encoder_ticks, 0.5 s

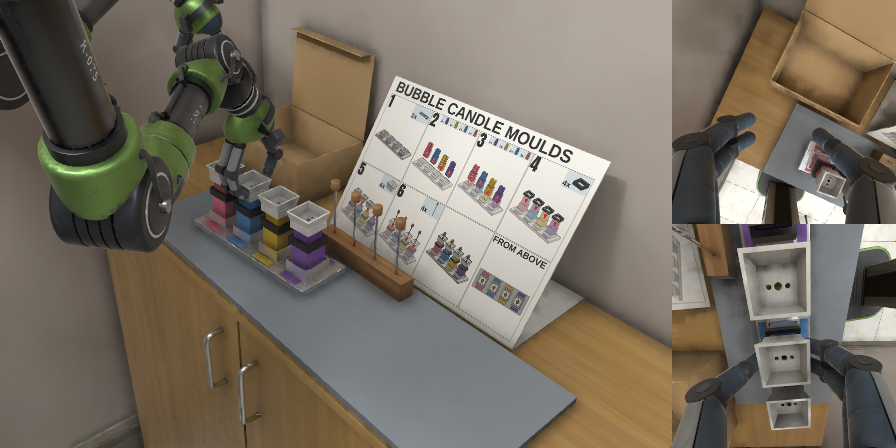R joints -33 11 90 -24 -70 -141, 531 20 123, -1 0 -100, -100 7 1, 37, tips 0 -27 145, 12 27 146, -12 27 146. L joints 8 20 96 39 -96 100, 640 234 241, 26 5 -97, 22 -98 0, 62, tips 0 40 145, 12 -39 147, -12 -39 146. Torso joints 837. Base. Camera -136 -716 678, 65 54 -54, 65 -76 3
1676,2173,3076,1779,1257,439,37,0,-27,145,12,27,146,-12,27,146,2141,2278,3139,2493,959,3188,62,0,40,145,12,-39,147,-12,-39,146,837,0,0,2048

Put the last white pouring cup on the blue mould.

1676,2173,3076,1779,1258,439,48,0,-34,145,12,35,147,-12,35,147,2141,2278,3139,2494,959,3188,62,0,40,145,12,-39,147,-12,-39,147,837,0,0,2048
